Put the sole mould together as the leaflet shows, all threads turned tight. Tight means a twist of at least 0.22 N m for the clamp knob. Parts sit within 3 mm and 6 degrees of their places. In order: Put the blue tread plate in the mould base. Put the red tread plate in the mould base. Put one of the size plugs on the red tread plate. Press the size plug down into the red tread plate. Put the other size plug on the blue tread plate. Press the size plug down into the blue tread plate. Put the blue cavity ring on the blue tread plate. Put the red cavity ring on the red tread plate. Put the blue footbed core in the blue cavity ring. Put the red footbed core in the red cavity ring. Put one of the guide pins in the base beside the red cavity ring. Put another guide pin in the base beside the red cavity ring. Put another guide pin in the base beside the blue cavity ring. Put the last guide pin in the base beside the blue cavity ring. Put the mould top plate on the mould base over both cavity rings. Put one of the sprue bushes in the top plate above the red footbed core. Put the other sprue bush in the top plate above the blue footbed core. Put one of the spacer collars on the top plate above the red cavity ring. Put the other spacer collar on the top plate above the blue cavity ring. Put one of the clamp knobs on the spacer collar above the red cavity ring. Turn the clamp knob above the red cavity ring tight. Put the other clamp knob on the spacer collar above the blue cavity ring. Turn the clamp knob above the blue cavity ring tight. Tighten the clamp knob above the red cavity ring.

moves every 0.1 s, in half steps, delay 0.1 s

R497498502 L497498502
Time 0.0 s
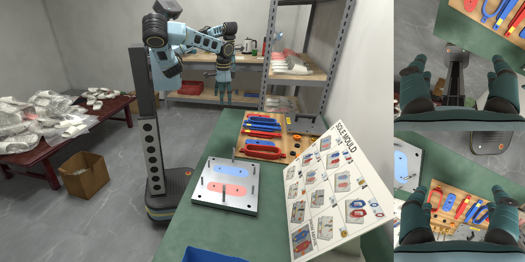C528 R527586493500600500488500599111t519434631i519566631m481566631r481434631e460509463 L544570573500600500513500401112t519566631i519434631m481434631r481566631e515528643

R497504502 L497504502
R497518502e503518501 L497518502e502520499
R498538501e504536499 L497538502e502538499
R498554501e504552499 L498556501e502554499
R498562501e504558499 L498564501e502560499
R497560502e503560498 L498562501e500560500
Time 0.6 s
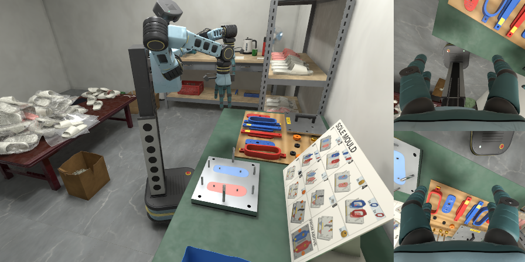C528 R527590493500600500488500599111t519434631i519566631m481566631r481434631e461513463 L544575573500600500513500401112t519566631i519434631m481434631r481566631e515532643

R497550502e500558500 L497550502e499554498
R497530502e498544501 L497530502e499540498
hold
hold
hold
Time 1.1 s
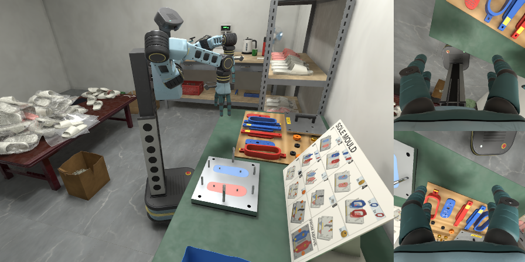C528 R527599493500600500488500599111t519434631i519566631m481566631r481434631e460523463 L544584573500600500513500401112t519566631i519434631m481434631r481566631e515542643

hold
E505500
E523499
E552497
E586494
E617492
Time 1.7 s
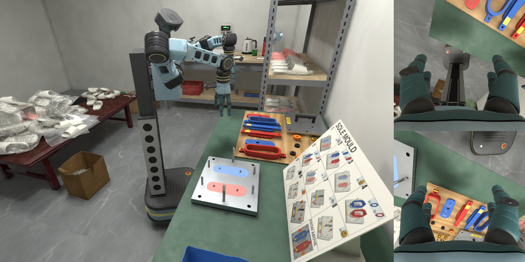C528 R527600493500600500488500599111t519434631i519566631m481566631r481434631e460523463 L544584573500600500513500401112t519566631i519434631m481434631r481566631e515542643

E642491
E657490
E662490
E657490
E641491
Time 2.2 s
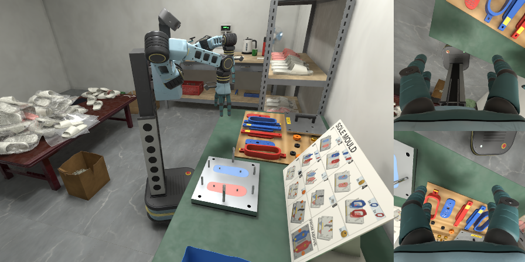C528 R527600493500600500488500599111t519434631i519566631m481566631r481434631e460523463 L544584573500600500513500401112t519566631i519434631m481434631r481566631e515542643

E616492
E583495
hold
hold
hold
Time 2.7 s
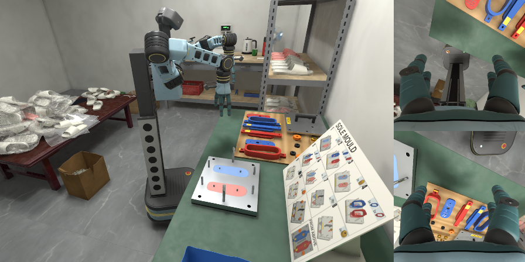C528 R527600493500600500488500599111t519434631i519566631m481566631r481434631e460523463 L544584573500600500513500401112t519566631i519434631m481434631r481566631e515542643

hold
hold
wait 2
B500499499
B500497493
B501493484
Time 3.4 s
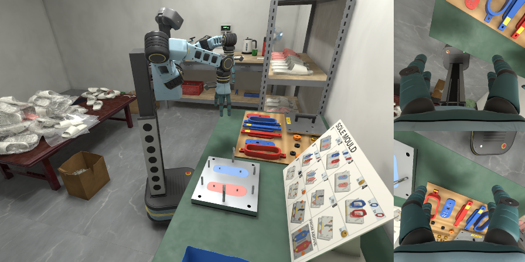C528 R527600493500600500488500599111t519434631i519566631m481566631r481434631e460523463 L544584573500600500512500401112t519566631i519434631m481434631r481566631e515542643

B502488473
B503482462
B503477452
B503473444
B503470436
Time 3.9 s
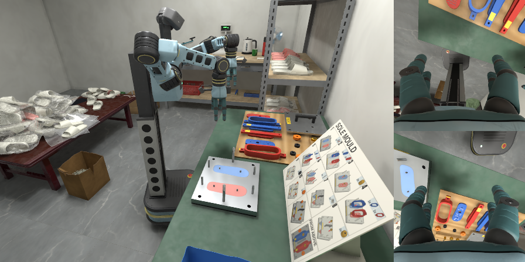C528 R520599478500600500498500600111t519434631i519566631m481566631r481434631e450523455 L545584556500600500502500400112t519566631i519434631m481434631r481566631e524542628

B503467429
B503465424
B503463420
B503461417
B503460415
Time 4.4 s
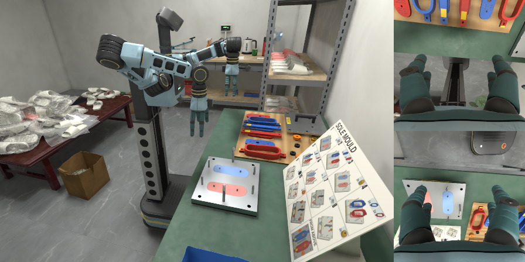C528 R496600444500600500524500597111t519434631i519566631m481566631r481434631e422523440 L540584513500600500477500403112t519566631i519434631m481434631r481566631e538542588

B503461415
B503462417
B503463420
B503464424
B503467429
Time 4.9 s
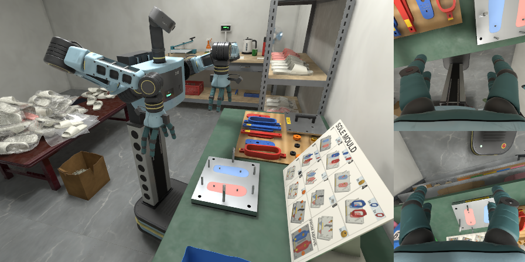C528 R458600413500600500551500586111t519434631i519566631m481566631r481434631e386523431 L520584466500600500449500414112t519566631i519434631m481434631r481566631e540542539

B503470436
B503474445
B503479454
B502483463
B502488473
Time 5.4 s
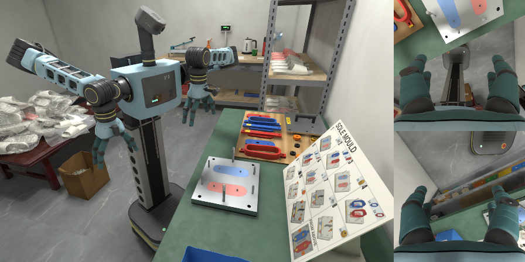C528 R425600399500600501569500573111t519434631i519566631m481566631r481434631e359523432 L498584437500600500431500427112t519566631i519434631m481434631r481566631e533542504

B501492484
hold
hold
hold
hold
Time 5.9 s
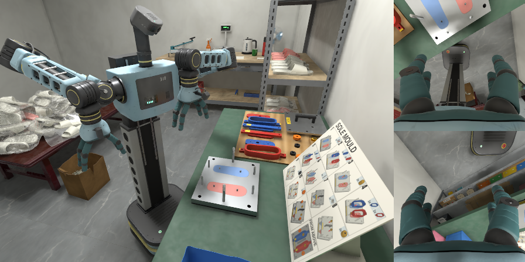C528 R417600397500600500572500569111t519434631i519566631m481566631r481434631e353523433 L491584431500600500428500431112t519566631i519434631m481434631r481566631e530542496

hold
L514510512500496500500t500498500i500502500m500502500r500497500
L532522526500492500500t500488500i500512500m500512500r500488500
L563540548500486500500t500488500i500512500m500512500r500488500
L585556565500480500500t500489500i500511500m500511500r500489500
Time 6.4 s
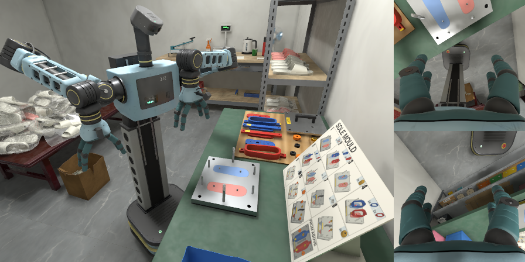C528 R417600396500600500572500569111t519434631i519566631m481566631r481434631e353523433 L493585432500600500429500430110t519563631i519437631m481437631r481563631e532543497

L601568577500476500500t500489500i500511500m500511500r500489500
L608574582500474500500t500489500i500511500m500511500r500489500
L610576584500474500500t500489500i500511500m500511500r500489500
L612576584502474500500t500491500i500511500m500511500r500489500
L612576586502474500500t500490499i500515499m500515499r500485499
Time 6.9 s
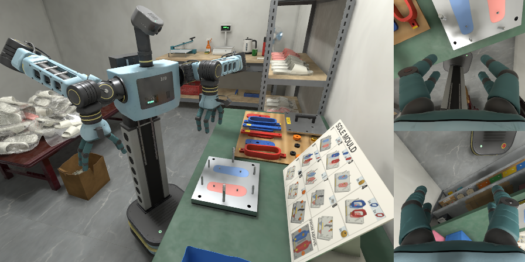C528 R417600397500600500572500569111t519434631i519566631m481566631r481434631e353523433 L512598446500600499440499420074t519544631i519454631m481454631r481546631e546550514

L612578586502472500500t500497500i500503500m500503500r500497500
L612578586502472500500t500488499i500517498m500517498r500483498e525534610
L612578586502472498500t500502500i500498500m500498500r500503500
L612576586500474498500i500497500m500497500r500503500
L612576584500474498500
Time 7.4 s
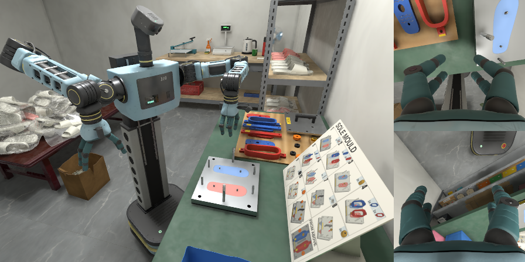C528 R417600397500600500572500569111t519434631i519566631m481566631r481434631e353523433 L534614462499600500456500410047t519532631i519469631m481469631r481531631e553558536

L612576584500474498500
L610574582502474500500
L599568576502476498500
L585558565502480498500
L563544548500484498500
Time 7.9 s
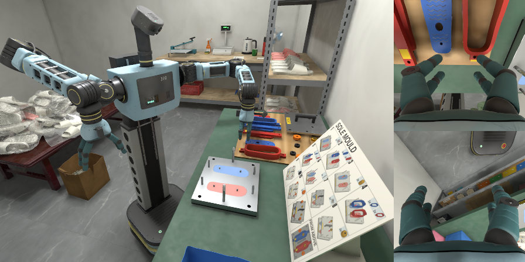C528 R417599397500600500572500569111t519434631i519566631m481566631r481434631e353523433 L556629478499600500473500404060t519538631i519462631m481462631r481538631e553564554

L545530534500488498500
L523516519
L511506511
hold
hold
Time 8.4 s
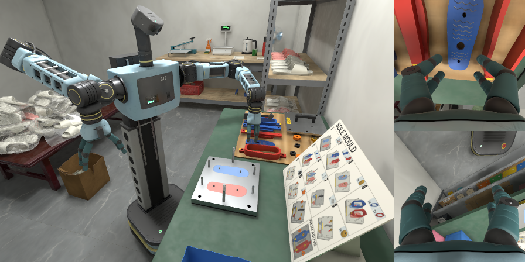C528 R417599397500600500572500569111t519434631i519566631m481566631r481434631e353523433 L566635485500600500481500402060t519538631i519462631m481462631r481538631e551567559

hold
hold
hold
hold
L496498501
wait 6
L498510502
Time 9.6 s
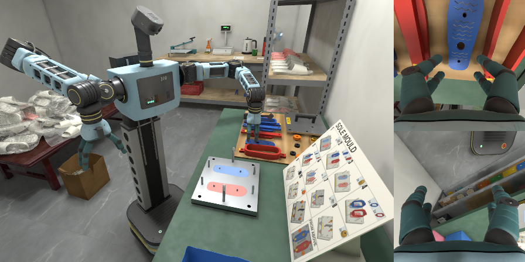C528 R417599397500600500572500569111t519434631i519566631m481566631r481434631e353523433 L565635485500600500481500402060t519538631i519462631m481462631r481538631e551567559

L500522502
L500536502
L500540502
L498538502
L498530502
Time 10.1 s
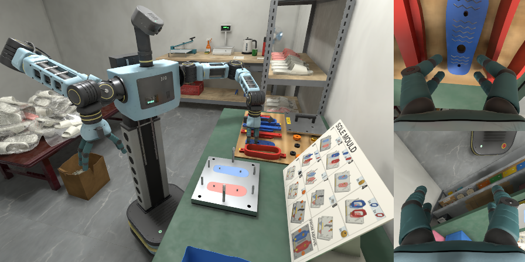C528 R417599397500600500572500569111t519434631i519566631m481566631r481434631e353523433 L566640485500600500481500402060t519538631i519462631m481462631r481538631e552568558

L498518502
hold
hold
Lr500501500
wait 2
Lt500495500i500505500m500505500r500495500
hold
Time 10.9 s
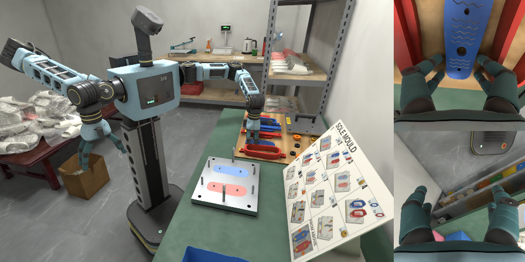C528 R417600397500600500572500569111t519434631i519566631m481566631r481434631e353523433 L566643485500600500481500402060t519538631i519462631m481462631r481538631e552569558

Lt500495500
Lt500501500i500505500m500505500r500495500
Li500505500m500505500r500495500
Li500505500r500495500
Li500505500m500505500r500495500
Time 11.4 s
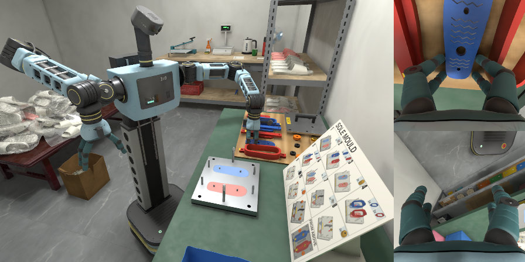C528 R417600397500600500572500569111t519434631i519566631m481566631r481434631e353523433 L566643485500600500481500402052t519536631i519468631m481467631r481533631e552569558

Lt500493499i500509498m500509498r500491498
Lt500486498i500518496m500518496r500483496
Lt500481497i500525493m500524493r500477493
L498488500t500483497i500524493
L498466500e501484504
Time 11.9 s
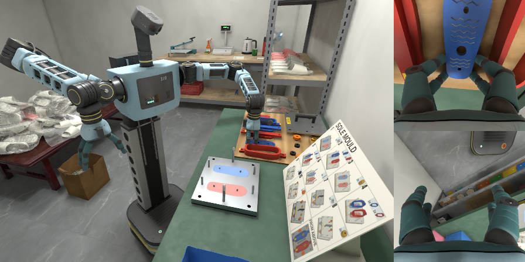C528 R417600397500600500572500569111t519434631i519566631m481566631r481434631e353523433 L566643485500600500481500402047t519533631i519470631m481471631r481527630e552569558

L497428496m500523493
L494388489
L486362472
L475356449
L463374418
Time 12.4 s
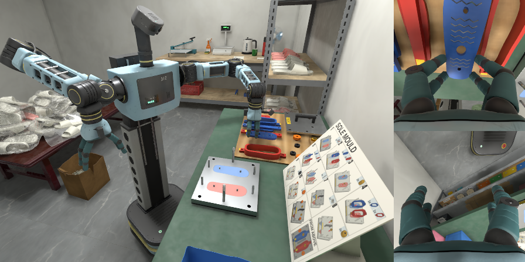C528 R417599397500600500572500569111t519434631i519566631m481566631r481434631e353523433 L565626482500600500481500402047t519533631i519470631m481471631r481527630e552565558

L449410388e510462396
L434446368e505468370
L421472359e495474359
L407488361
L394494369
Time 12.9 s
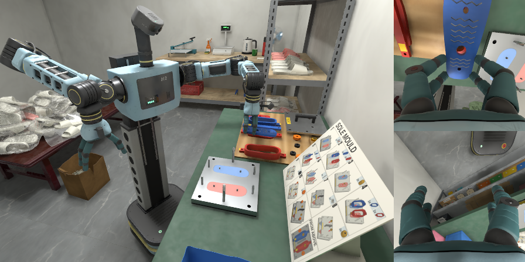C528 R417600397500600500572500569111t519434631i519566631m481566631r481434631e353523433 L554612459500600501481501402047t519533631i519470631m481471631r481527630e553558538

L383500378498498500500
L372506388
L374526400
L382558415
L405586436
